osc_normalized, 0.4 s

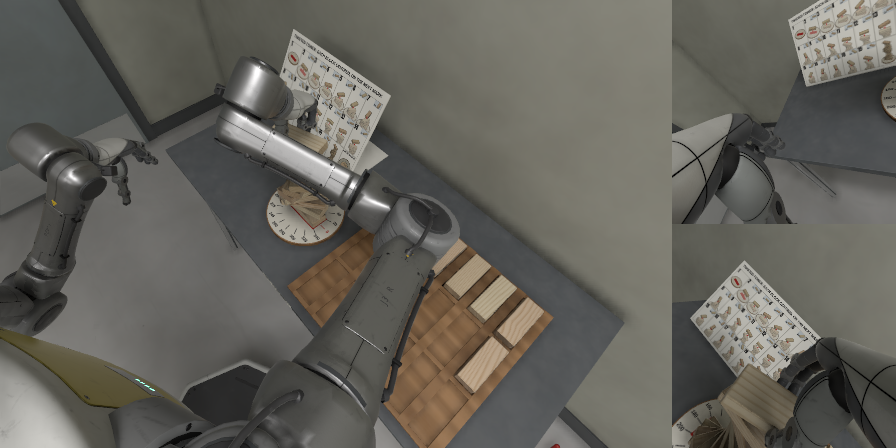R 669 12 1031, 0 0 -100, 99 -15 0, 45, tips 13 20 134, 26 80 135, 7 81 135, -11 47 60. L 476 337 948, -1 0 -100, -97 -26 1, 104, tips 9 10 133, 25 -112 135, 6 -113 135, -11 -113 131. Base. Camera 175 -276 1587, 48 19 -86, 37 -93 1

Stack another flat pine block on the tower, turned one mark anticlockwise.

[0.004, 0.000, -0.028, 0.000, 0.000, 0.000, 0.42, 0.006, 0.021, -0.005, 0.000, 0.000, 0.000, 0.000, 0.000, 0.000, 0.000, 0.000, 0.000, 0.000, 0.000, 0.000, 0.000, 0.000, 0.000, -1.00, 0.000, 0.000, 0.000, 0.000, 0.000, 0.000, 0.000, 0.000, 0.000, 0.000, 0.000, 0.000, 0.000, 0.000, 0.000]
